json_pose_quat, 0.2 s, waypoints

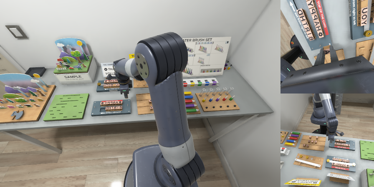R 477 206 102, 0 -1 -100, 100 2 0, 19. Base. Camera 16 149 685, 62 -5 -78, -7 -100 0
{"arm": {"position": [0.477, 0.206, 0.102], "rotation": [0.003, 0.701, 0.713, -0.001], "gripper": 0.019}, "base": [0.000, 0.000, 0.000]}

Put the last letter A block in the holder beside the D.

{"arm": {"position": [0.443, 0.299, 0.102], "rotation": [-0.001, 0.698, 0.716, -0.002], "gripper": 0.000}, "base": [0.000, 0.000, 0.001]}
